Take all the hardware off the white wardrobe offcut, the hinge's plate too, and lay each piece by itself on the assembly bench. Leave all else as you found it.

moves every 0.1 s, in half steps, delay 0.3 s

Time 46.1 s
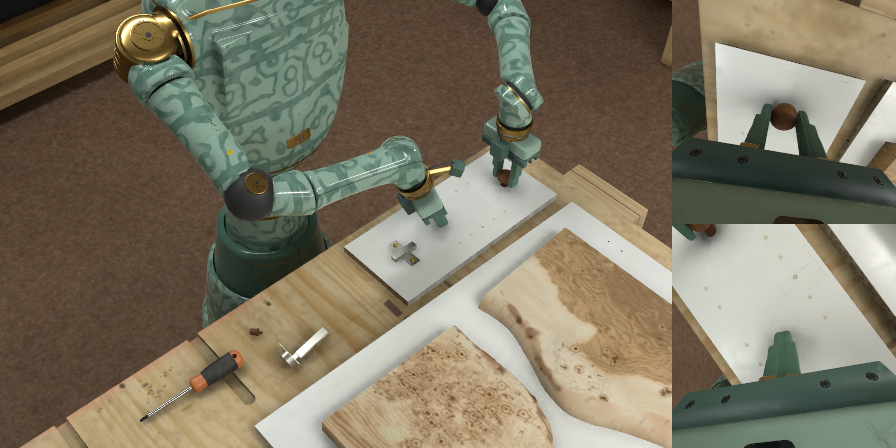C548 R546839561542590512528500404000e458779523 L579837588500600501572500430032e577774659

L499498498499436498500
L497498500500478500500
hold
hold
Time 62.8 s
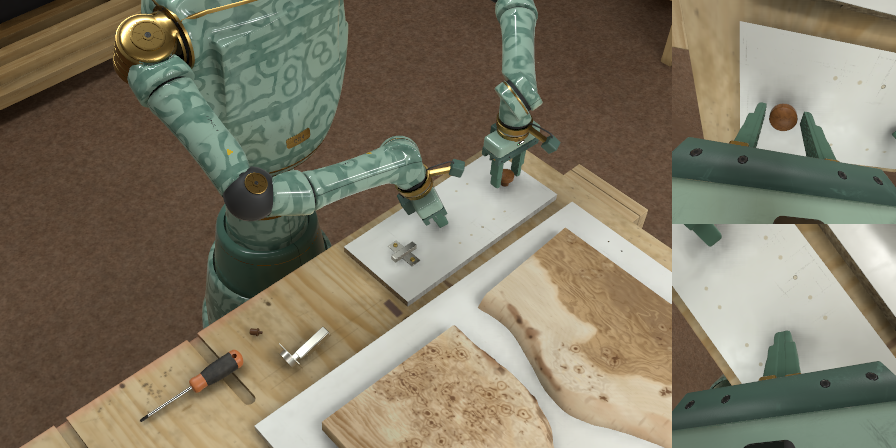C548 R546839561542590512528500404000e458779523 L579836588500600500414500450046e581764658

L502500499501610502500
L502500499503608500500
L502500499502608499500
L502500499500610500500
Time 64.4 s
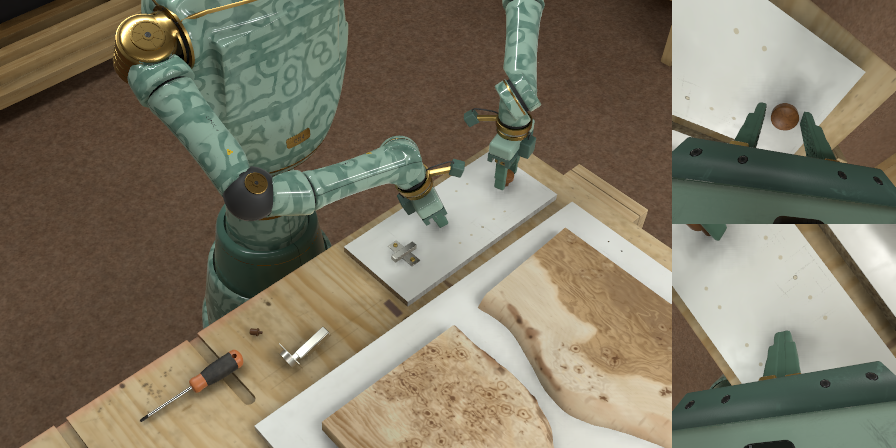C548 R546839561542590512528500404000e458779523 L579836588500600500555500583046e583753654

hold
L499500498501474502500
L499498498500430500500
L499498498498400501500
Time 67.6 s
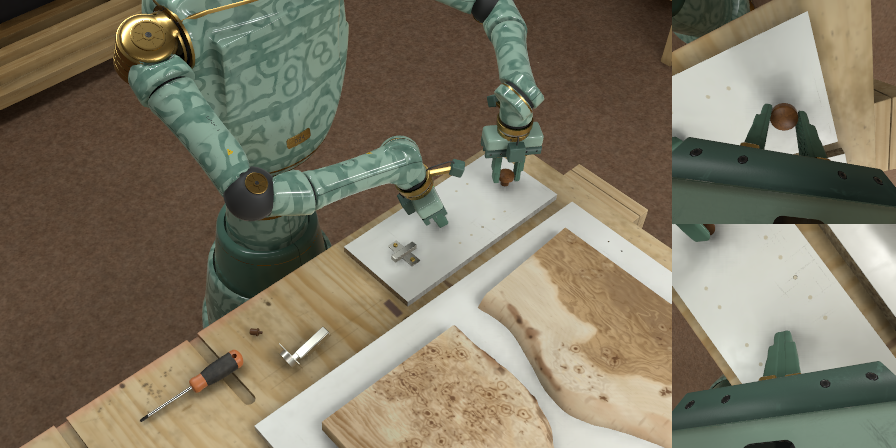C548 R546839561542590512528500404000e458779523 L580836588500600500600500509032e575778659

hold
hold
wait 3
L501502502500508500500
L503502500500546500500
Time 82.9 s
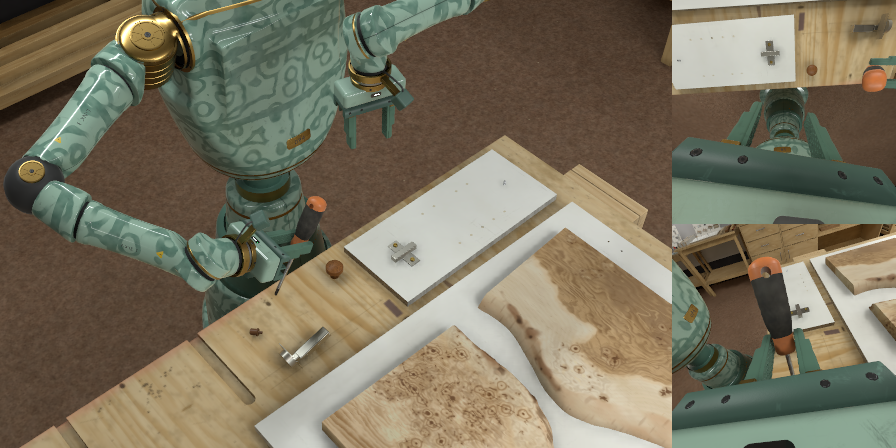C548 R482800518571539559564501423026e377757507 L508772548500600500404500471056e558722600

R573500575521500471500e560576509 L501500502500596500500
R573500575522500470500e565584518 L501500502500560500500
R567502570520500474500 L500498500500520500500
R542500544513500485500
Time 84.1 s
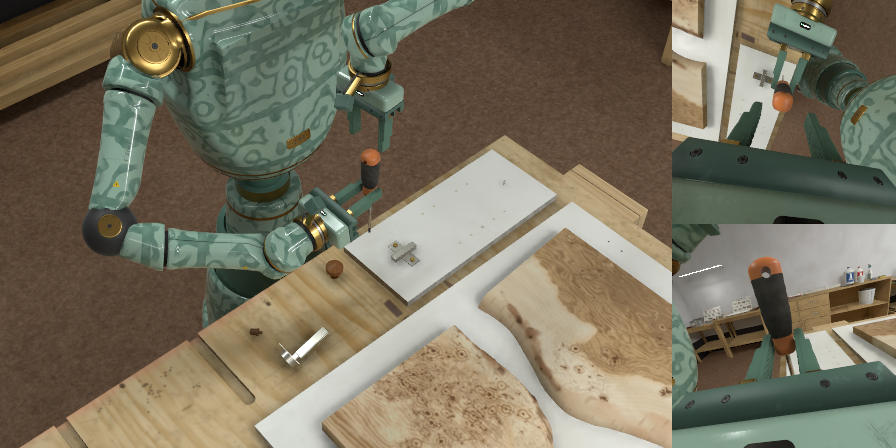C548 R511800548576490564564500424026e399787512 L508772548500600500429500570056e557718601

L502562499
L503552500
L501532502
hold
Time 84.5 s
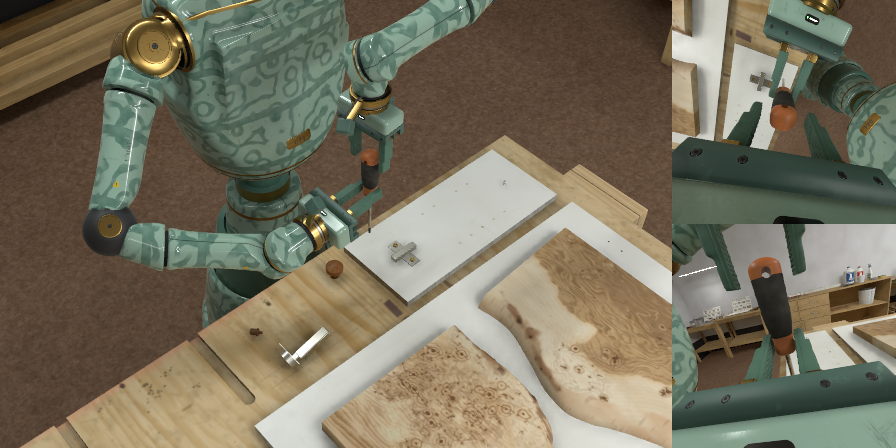C548 R511800548576490564564500424026e399787511 L509786548500600501429500570056e559726599

hold
L498498501500500500460
L500498500500500500460
L500498500500500500460
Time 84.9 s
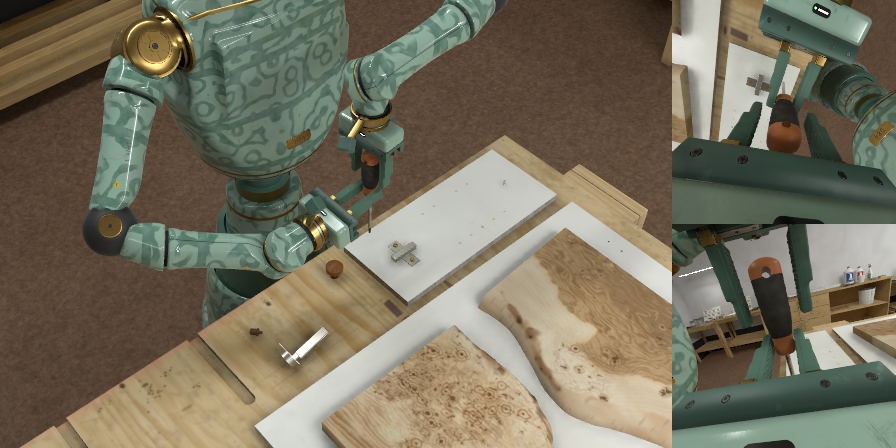C548 R511800548576490564564500424026e399787511 L509793548500600500429499570056e559731599

L500498500500500500490
L498498501500500500490
L498498501499500498490
hold
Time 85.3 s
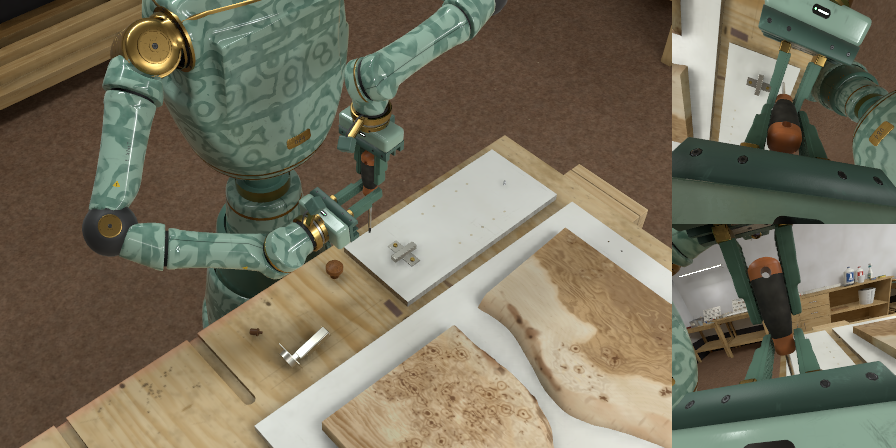C548 R511800548576490564564500424026e399787512 L509793548500600501429499570032e559731599

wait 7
R501500502500500500524
hold
hold
hold
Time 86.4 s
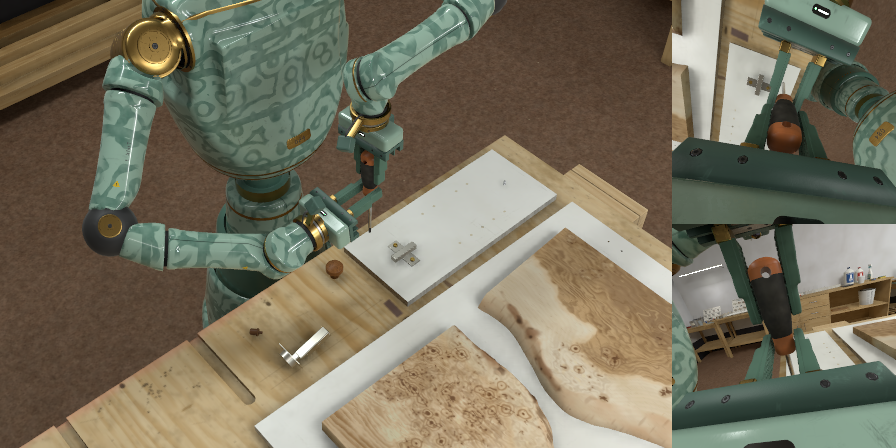C548 R511800548576490564564500424026e399787512 L509793548500600500429500570032e559731599

R486500488500498500540
R463504465500498500540
R448506449500500500515
R443508446 L498498501
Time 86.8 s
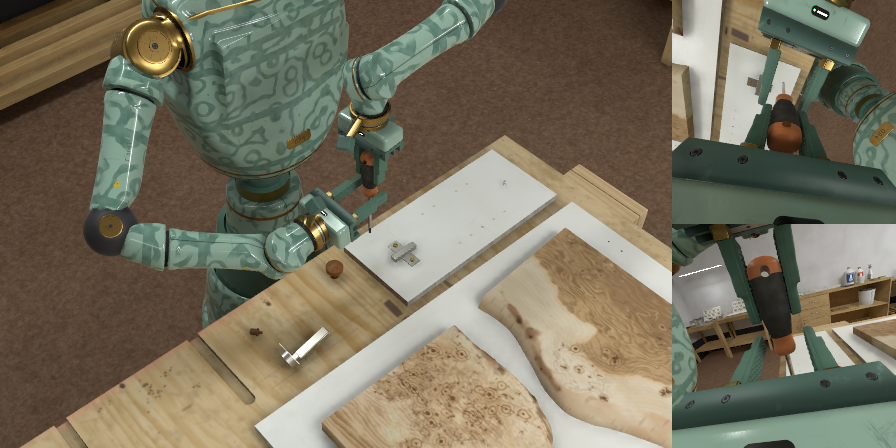C548 R511800549576489564564500424050e399787512 L509793548500600500429500570032e559730599

R444508445
R445506446e469474496
R457506458
R480502480 L500498500
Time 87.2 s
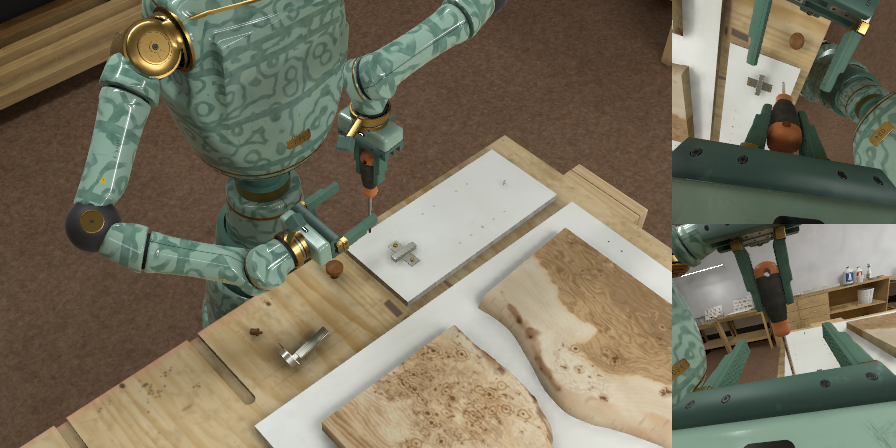C548 R501801539576490564565500424096e391783511 L509793548500600500429500570032e559731599

hold
hold
hold
hold
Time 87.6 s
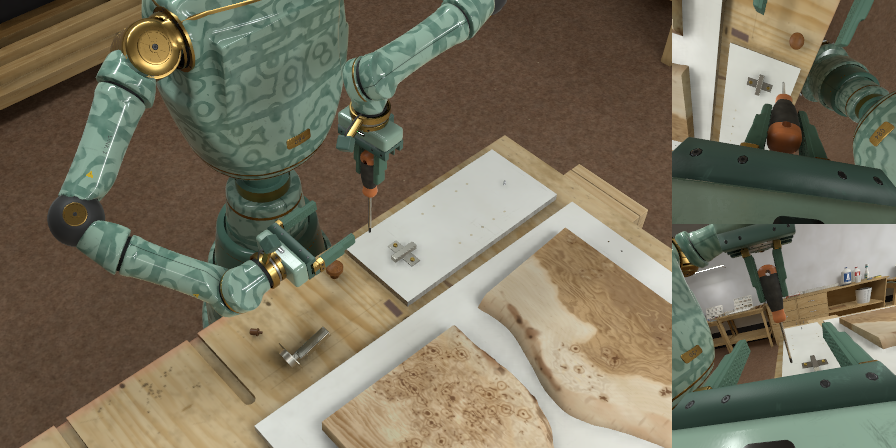C548 R493803530576489564565500424096e387779511 L509793548500600500429500570032e559730599

L523510500
L548520500
L557524499501500502500
L552524498
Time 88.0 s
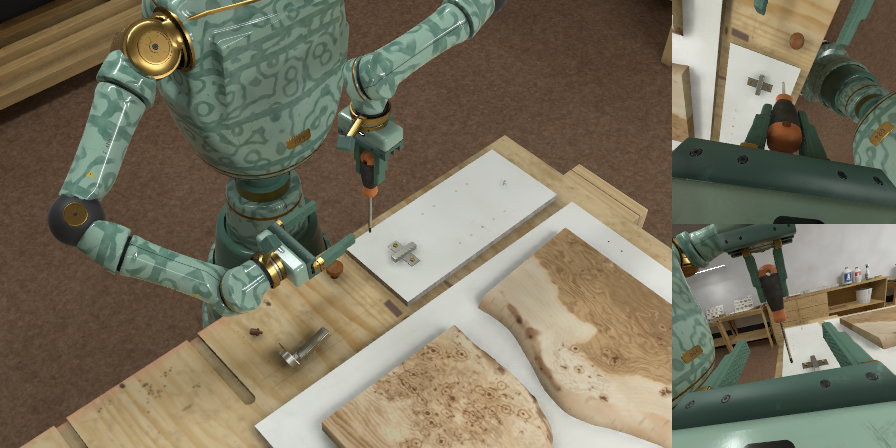C548 R493802530576489564565500424096e387780511 L509793548500600500429500570032e559730599

L530524499
L508524501
L501522502
L500518500
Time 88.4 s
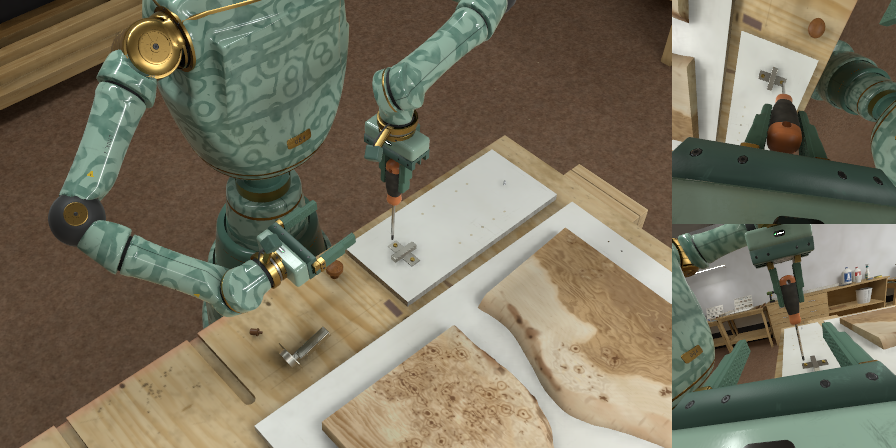C548 R493802530576489564565500424096e387780511 L521799547499600501429499570032e564733603

L500510500
hold
hold
L500508500498456501500
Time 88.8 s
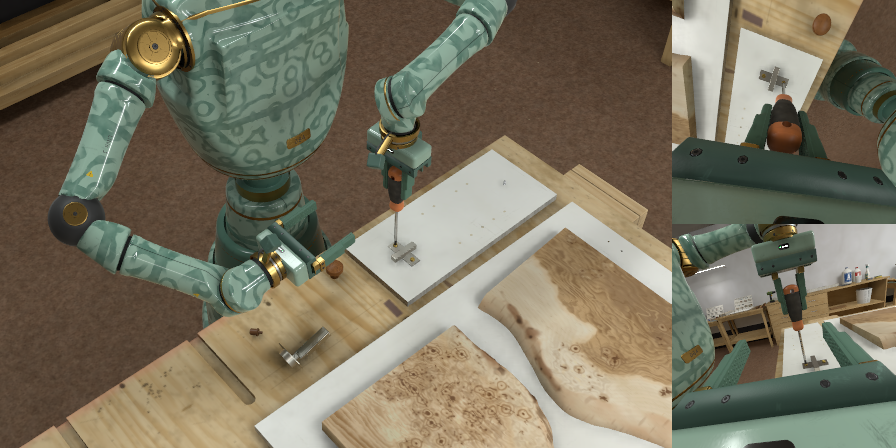C548 R493802530576489564565500424096e387780511 L521803547500600501429499570032e564736603

L498508501498412501500
L498508501498398501500
L499506498498396501500e504532502
L499506498498394501500
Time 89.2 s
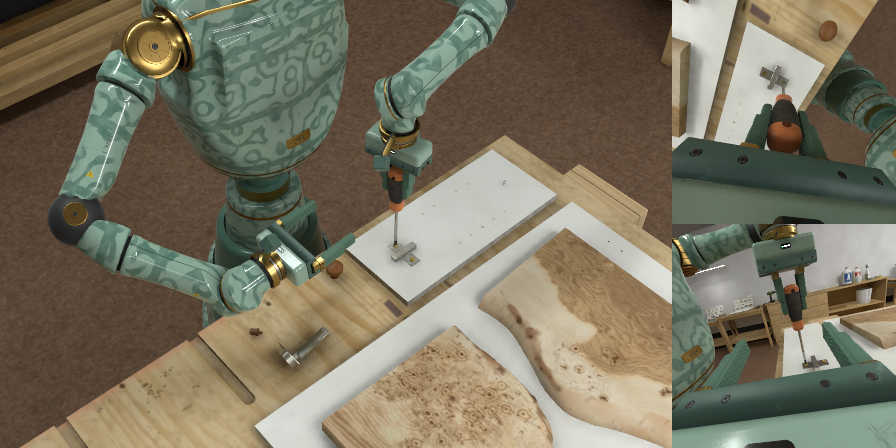C548 R493802530576489564565500424096e387780511 L521803547500600501415500552032e565736603

L500506500498394501500
L500506500500396503500
L500506500500396503500
L500506500498394501500
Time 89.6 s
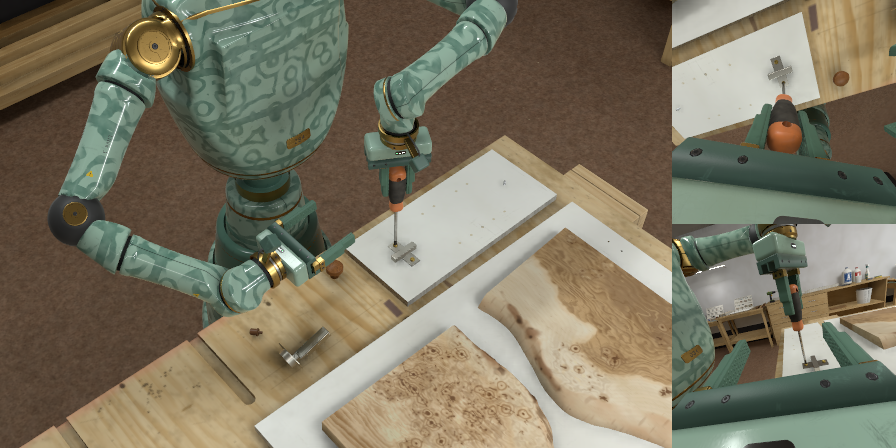C548 R493802530576489564565500424096e387779511 L521803547500600500403500477032e565741603

L500506500498394501500
L500506500500394503500
L500506500500396503500e496540501
L500506500500396503500
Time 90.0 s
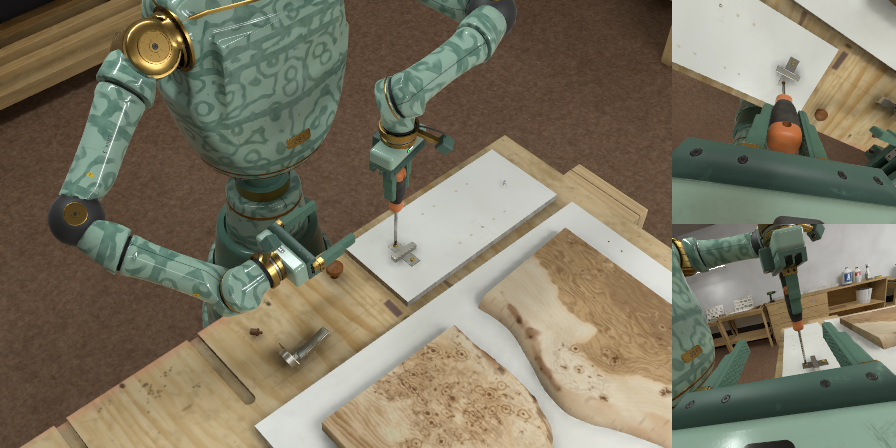C548 R493802530576489564565500424096e387780511 L521803547500600500448500415032e565746604

L498506501500396503500
L498506501500396503500
L498506501500396503500
L498508501500396503500
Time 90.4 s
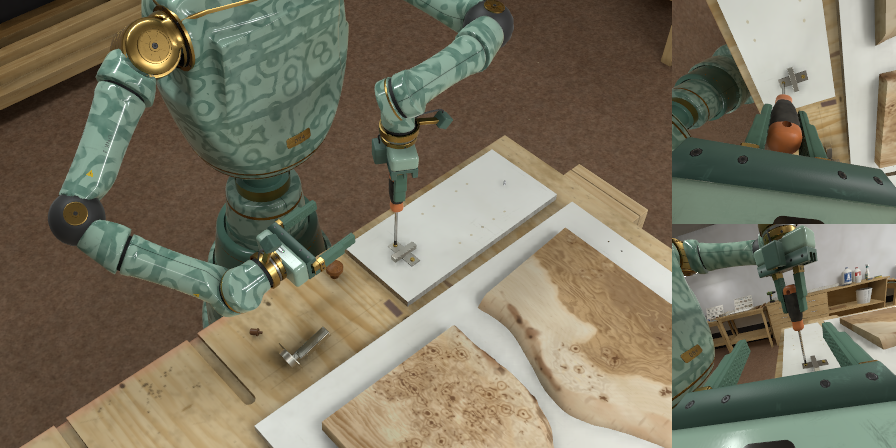C548 R493802530576489564565500424096e387779511 L521802547500600499524499403032e565753604

L500508503500404503500
L500508503500440503500
L498508501501478502500
L498508501501496502500
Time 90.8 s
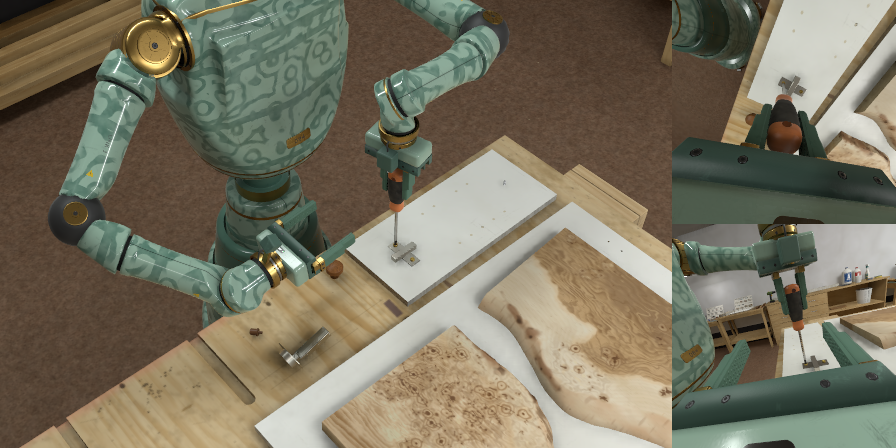C548 R493802530576489564565500424096e387779511 L521802547501600499585499447032e563759604

hold
L498506501
L500498500
L499490498501506502500
L499490498501542502500
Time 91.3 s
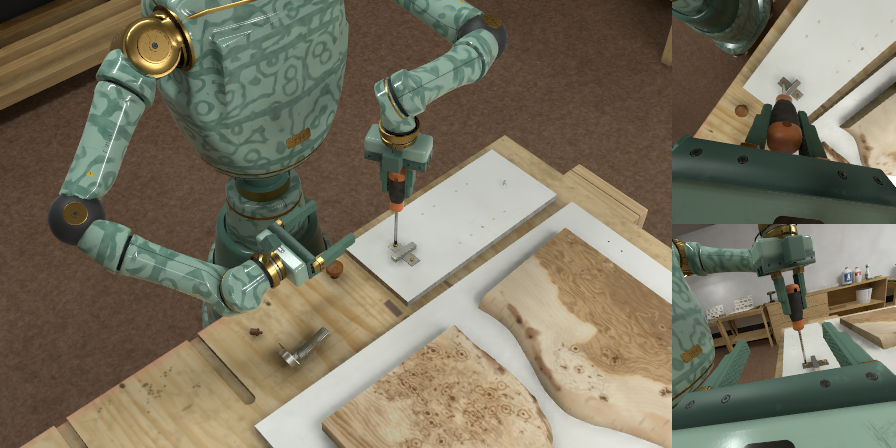C548 R493802530576489564565500424096e387779511 L521802547501600499593499464032e563761604

L500494500500580500500
L500496500500596500500
L498498501502600499500
L498498501502600499500
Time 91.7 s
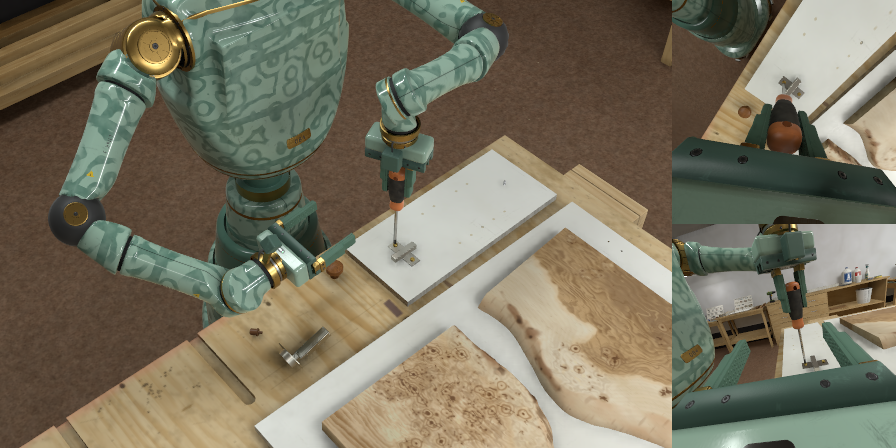C548 R493802530576489564565500424096e387779511 L521801546500600500587500451032e563759604

L498498501500600500500e504478499
L498498501500600500500
L498498501500600500500
L498498501500600500500
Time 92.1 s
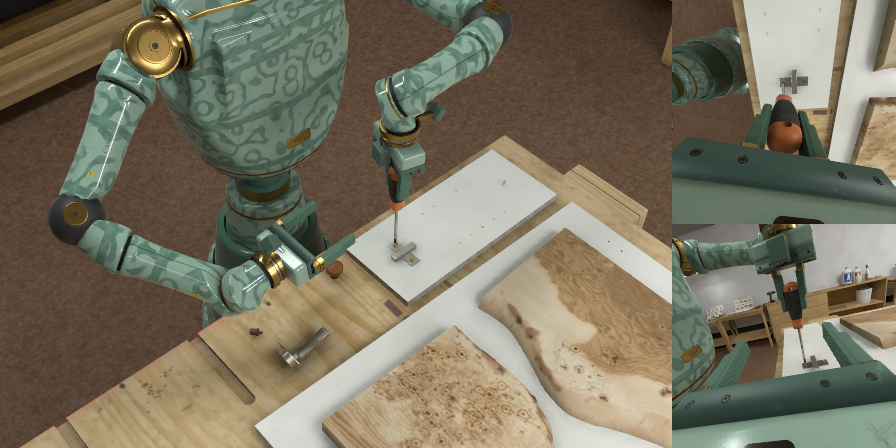C548 R493802530576489564565500424096e387779511 L521801546500600501530501405032e564752603

L500498503500600500500
L500498503500602500500
L500498503500600500500
L500498503499598498500
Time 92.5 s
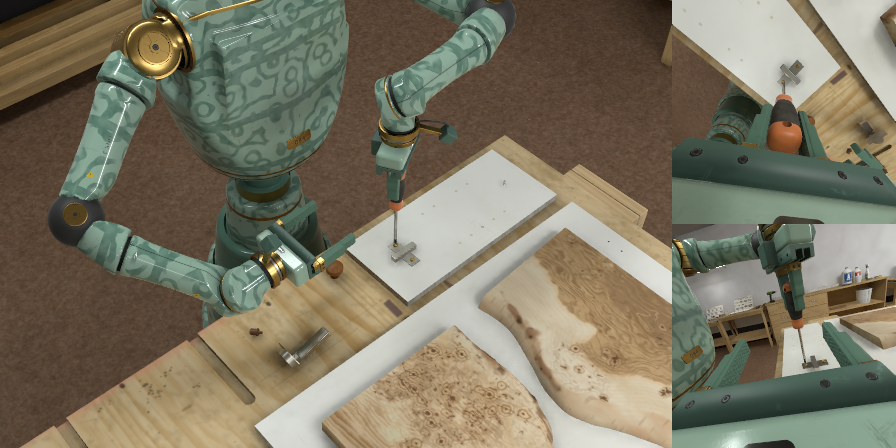C548 R493802530576489564565500424096e387780511 L521801546500600500456500410032e565747603

L501498502499600498500
L500498503500602500500e498482501
L500498503500600500500
L501500502502600499500
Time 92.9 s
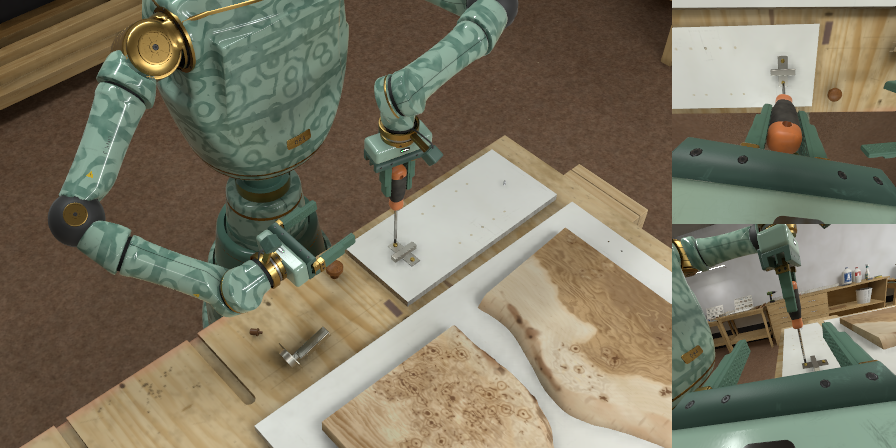C548 R493802530576489564565500424096e387780511 L521801547500600500406500466032e565741604

L500498503502600499500
L500496500500598500500
L501498502500598500500
L501498502500600500500e500492500
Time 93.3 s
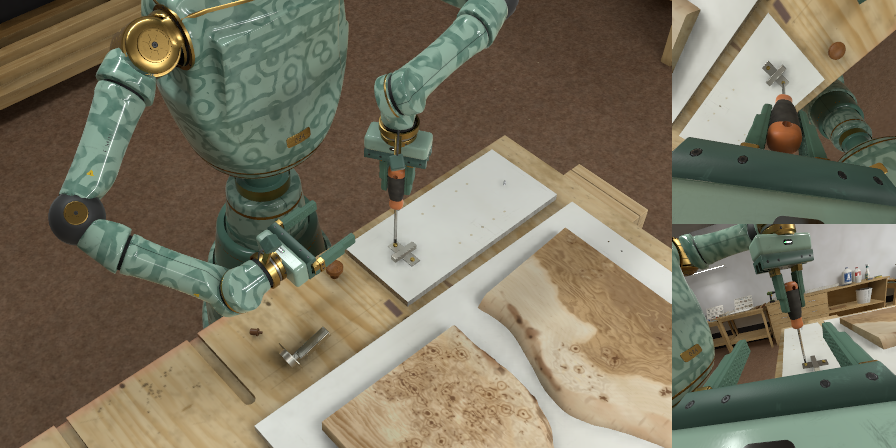C548 R493803530576489564565500424096e387779511 L521801547500600500409500541032e565737604

L501498502502600499500
L501498502502602499500
L502498499500596500500
L500508503500574500500
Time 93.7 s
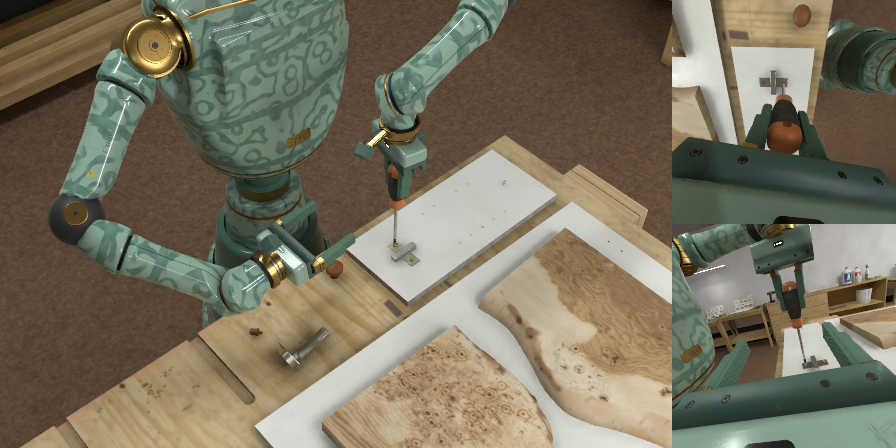C548 R493803530576489564565500424096e387780511 L521801547499600500462500593032e564733604

L500512500500540500500
R500500500 L500510500500480500500
L498504501500424500500
L497504502498400501500
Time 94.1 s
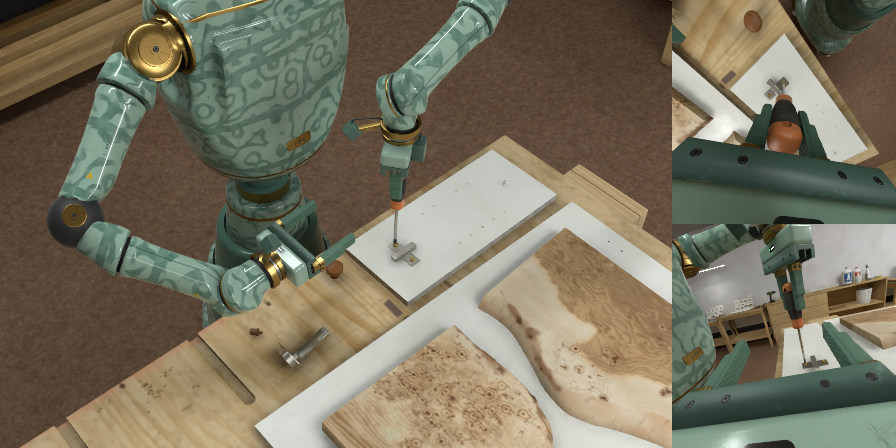C548 R493802530576489564565500424096e386780511 L521801547499600500525500597032e564731604

L498504501498396501500
L498504501500394503500
L497504500500394503500
L497504500500396503500
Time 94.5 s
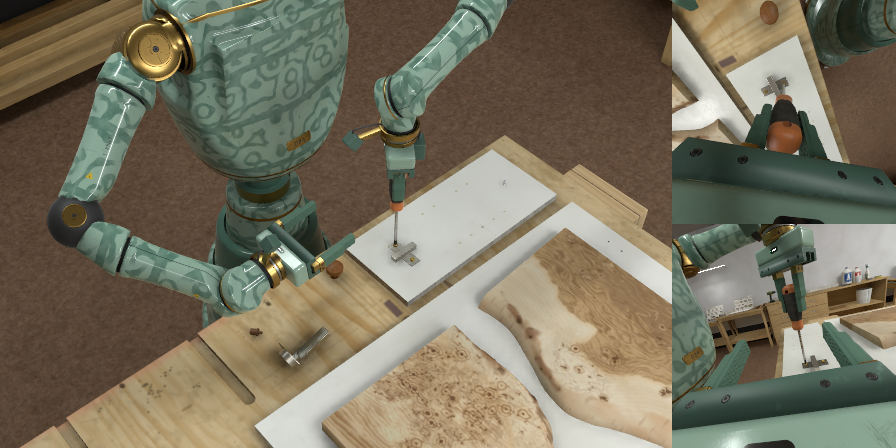C548 R493802530576489564565500424096e386780511 L521802547500600500489500599032e564733604

L497504500498394501500e504530502
L500504500498394501500
L500504500500394503500
L500504500500394503500
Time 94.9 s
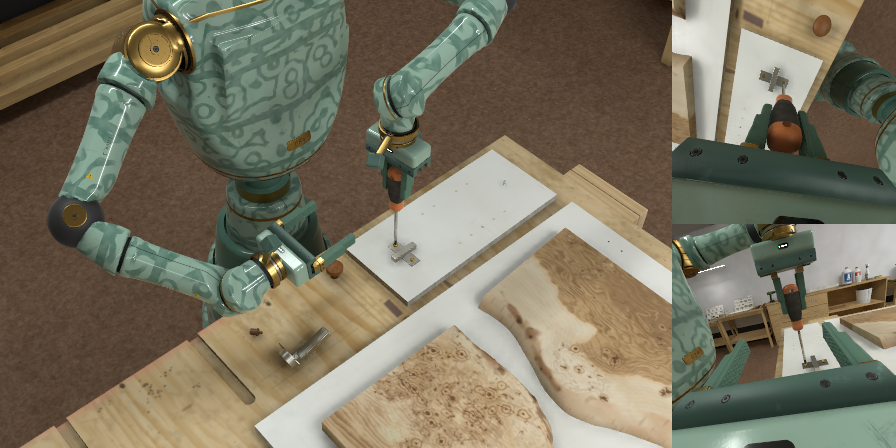C548 R493802530576489564565500424096e386780511 L521802547500600500428500570032e565736603

L499504498498394501500
L499504498498396501500
L500504500498396501500
L502506499498394504500
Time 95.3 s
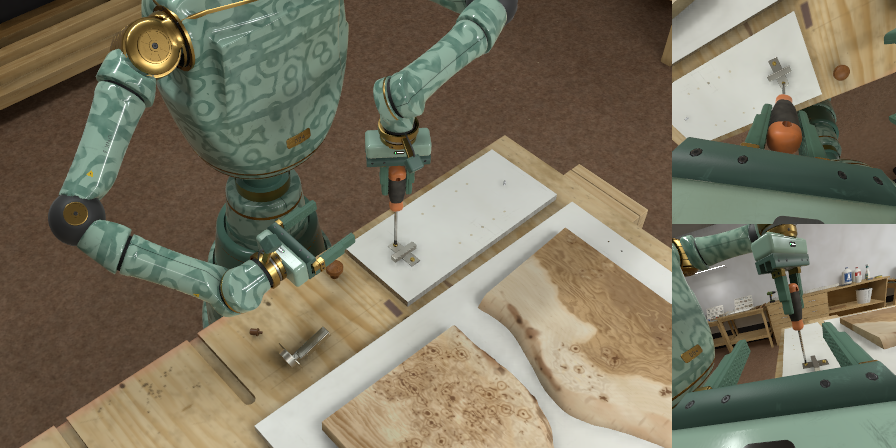C548 R493803530576489564565500424096e387779511 L521802547500600500401500488032e565741603

L502506499498394504500
L502506499498394501500e498538501
L499506498498396501500
L500506500500394503500
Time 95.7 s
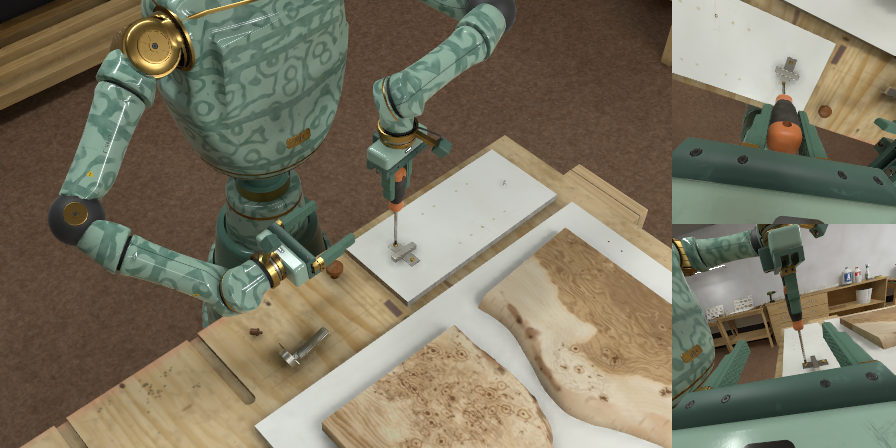C548 R493802530576489564565500424096e387779511 L521802547500600500439500421032e565746603

L500506500498394504500
L500506500497394502500
L500506500498394501500
L500506500500394503500
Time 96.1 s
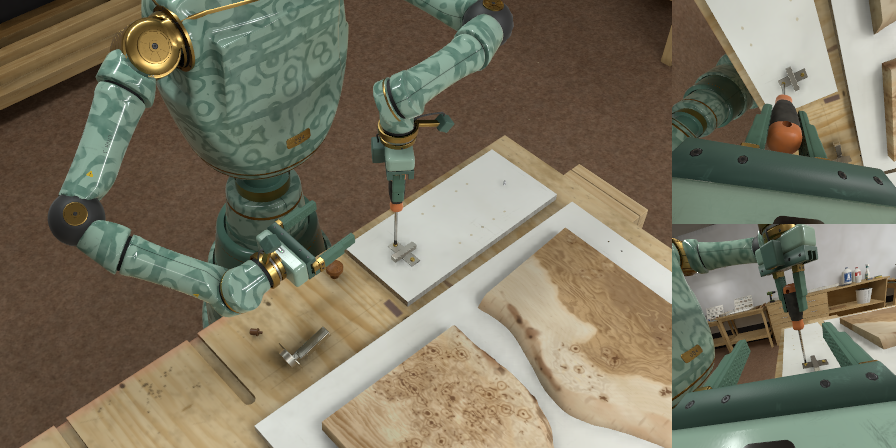C548 R493802530576489564565500424096e387779511 L521802546501600501513500401032e564752603

L500506500498402504500
L500506500498440501500
L500506500498478501500
hold
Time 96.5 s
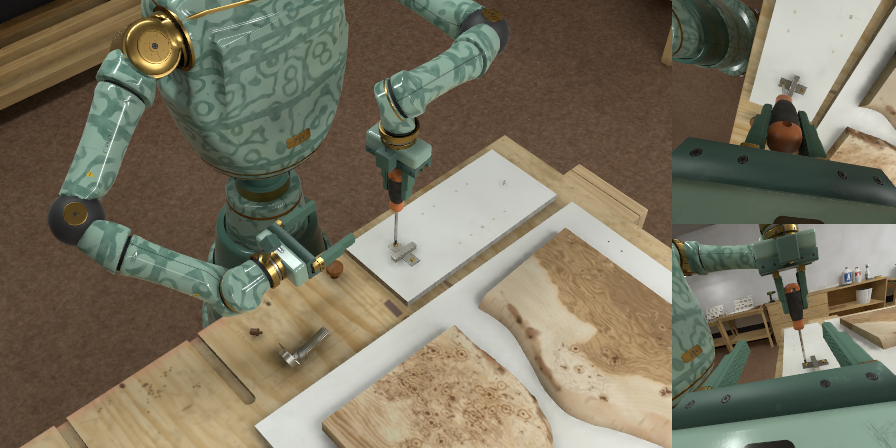C548 R493802530576489564565500424096e387779511 L521802546501600501580500440032e563758603

hold
L500498500
L498490501500506500500
L498488501500542500500
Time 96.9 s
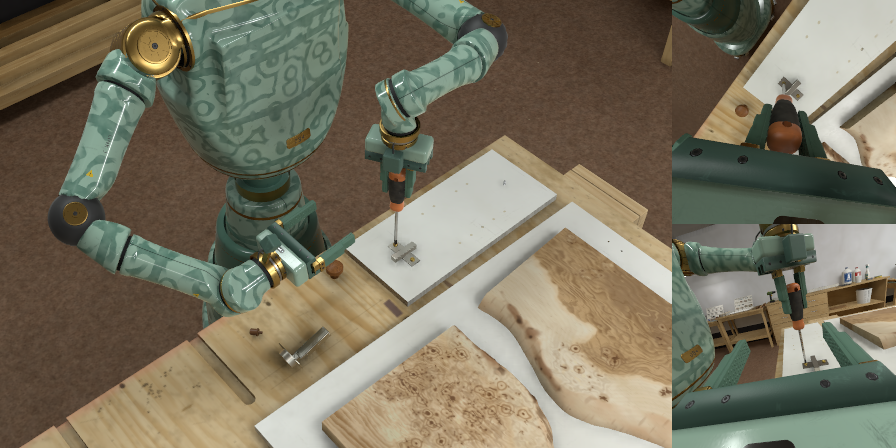C548 R493802530576489564565500424096e387779511 L521802546500600500593500464032e563760603

L498494501500580500500
L500498500500598500500e506480501
L500498500500600500500
L500498500500600500500
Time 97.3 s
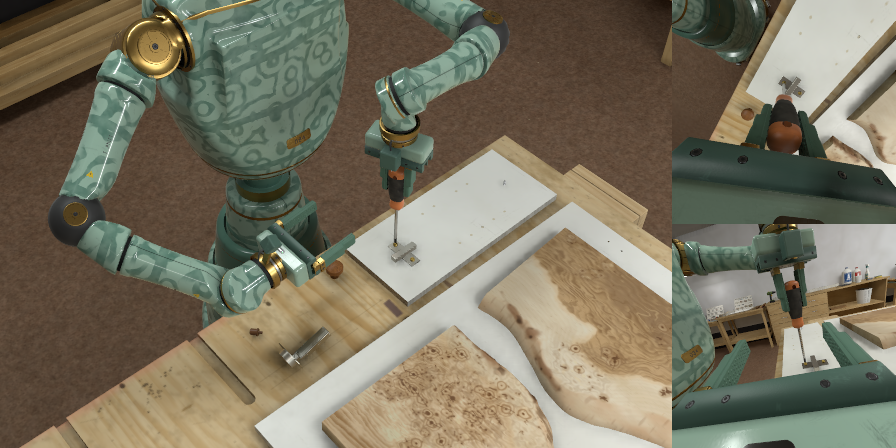C548 R493802530576489564565500424096e387779511 L521801546500600500587500451032e563758603

L498498501500600500500
L498498501500598500500
L500498503500598500500
L500498503500600500500
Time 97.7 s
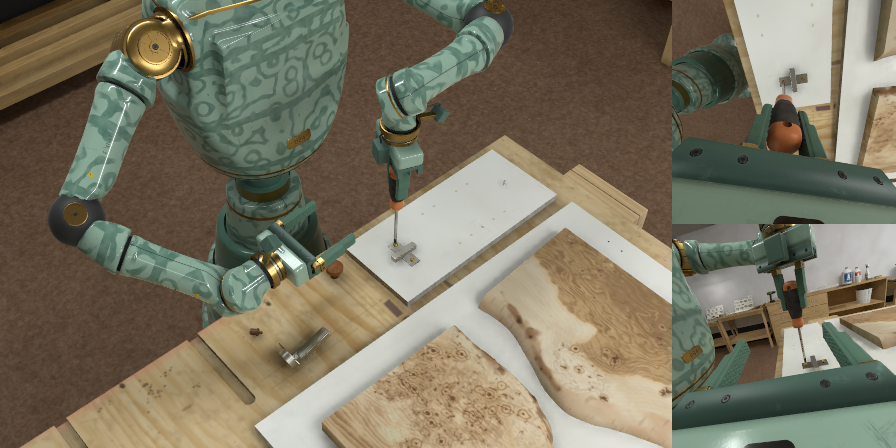C548 R493802530576489564565500424096e387780511 L521801546499600500520500402032e564753603

L498498501499600498500
L498498501499600498500
L500498503502600499500
L500498503502600499500
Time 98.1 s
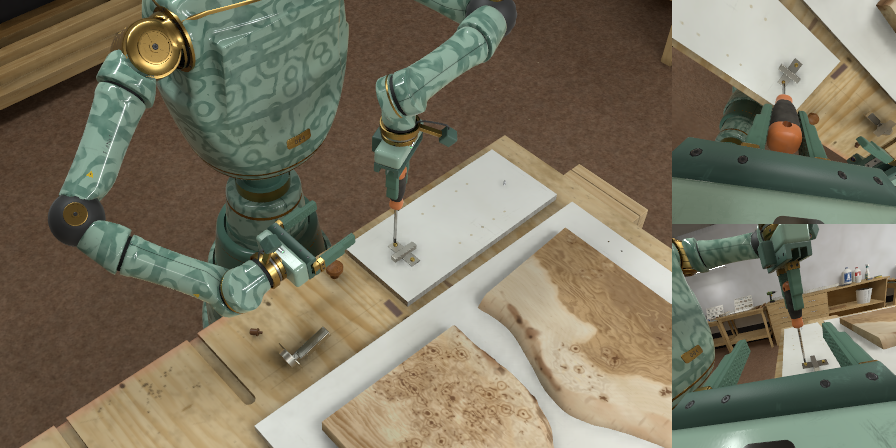C548 R493802530576489564565500424096e387780511 L521801546499600500447500415032e565747604

L500498500500600500500
L501498502500600500500e502488503
L500498503500598500500
L500500503500600500500
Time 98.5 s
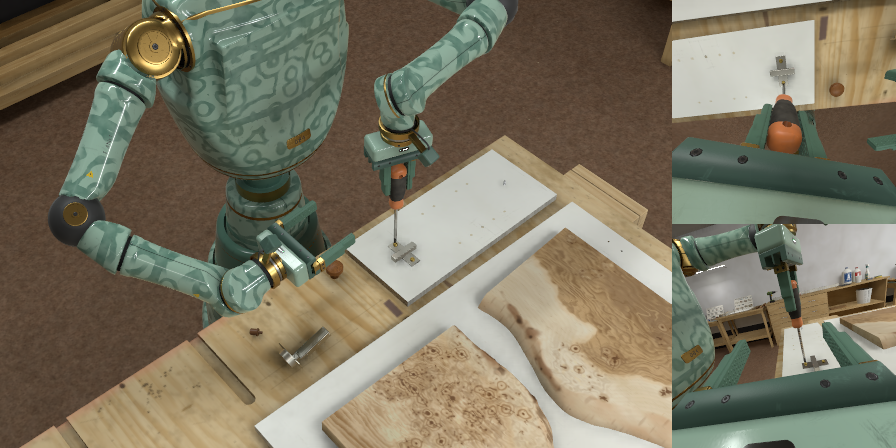C548 R493802530576489564565500424096e387780511 L521801547500600500403500476032e565741603

L500498503500600500500
L500498503502600499500
L500498500500600500500
L500498500500600500500
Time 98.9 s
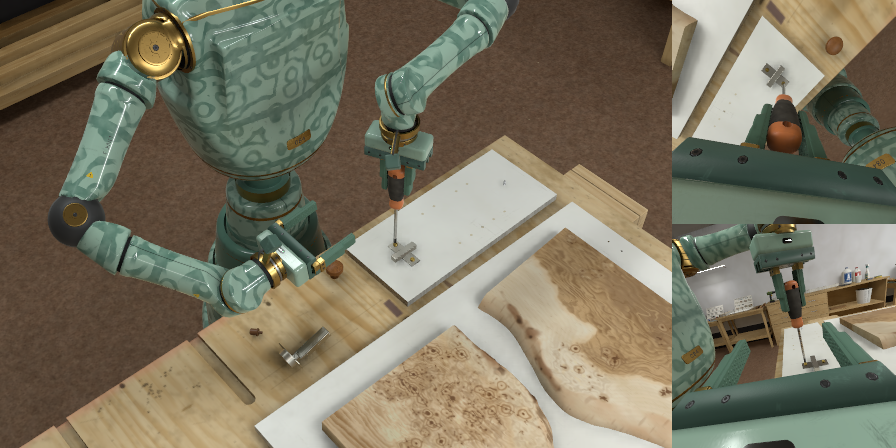C548 R493802530576489564565500424096e387780511 L521801547499600500413499549032e565737604

L501498502499600498500
L501498502502600499500
L501500502502596499500
L500508500500574500500
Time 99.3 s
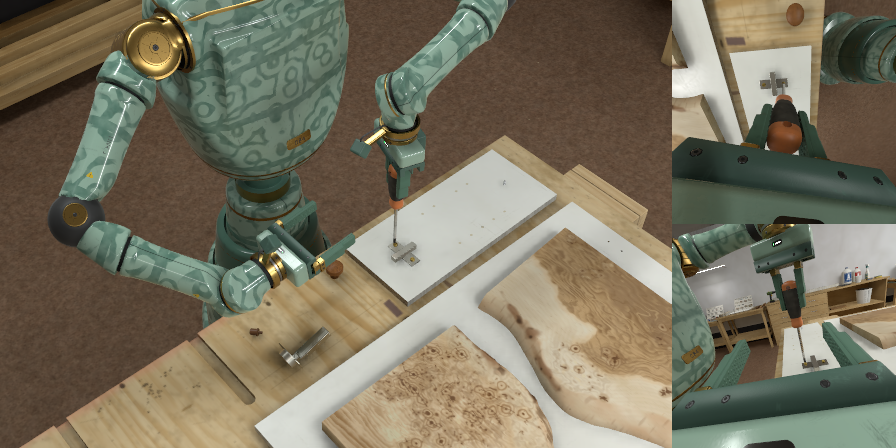C548 R493802530576489564565500424096e387780511 L521801547499600500463500593032e564733604

L500512500500540500500
L498508501500478500500
L498504501500424500500
L498504501498400501500
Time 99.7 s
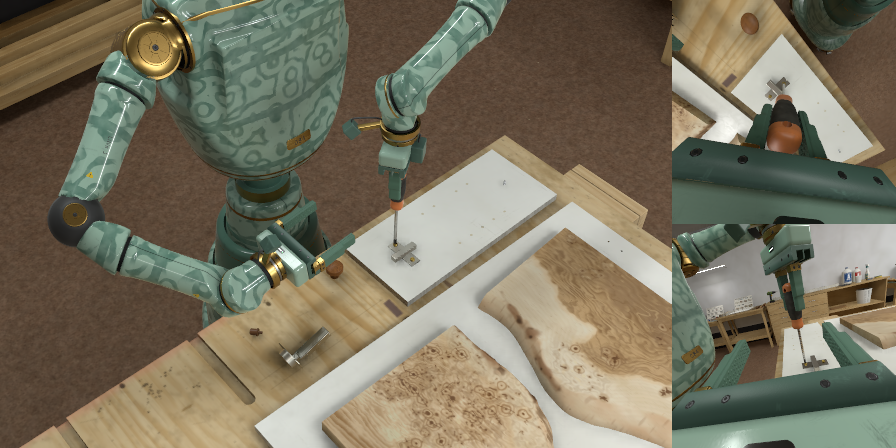C548 R493802530576489564565500424096e387780511 L521802547500600500533500594032e564730604

L498504501500396503500
L498504501500394503500e507528502
L498504501500394503500
L498504501500394503500
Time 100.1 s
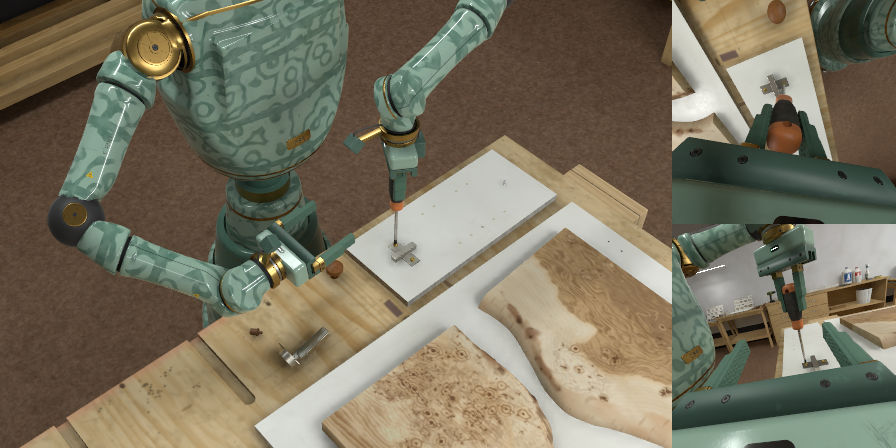C548 R493802530576489564565500424096e387780511 L521802547500600500479500598032e564732603

L498504501500394503500
L497504500500394503500
L499504498500394503500
L500504500498394501500
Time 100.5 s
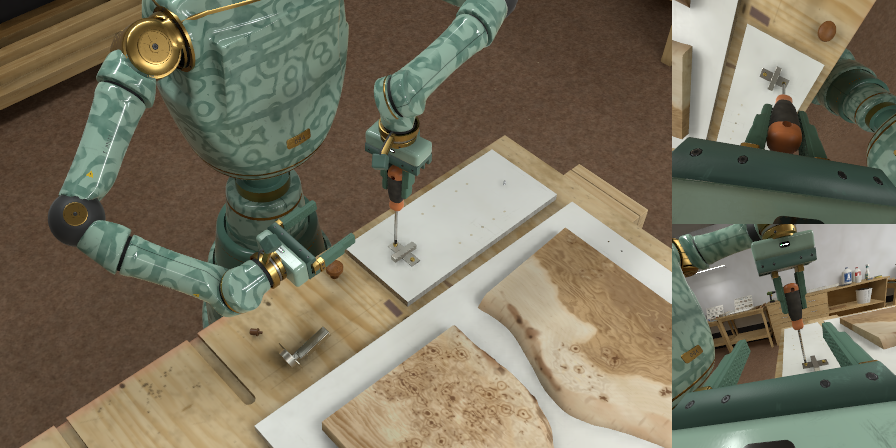C548 R493802530576489564565500424096e387780511 L521802547500600500422500562032e565736603

L500504500498394501500e504534502
L500504500500394503500
L500504500500394503500
L500504500498394501500
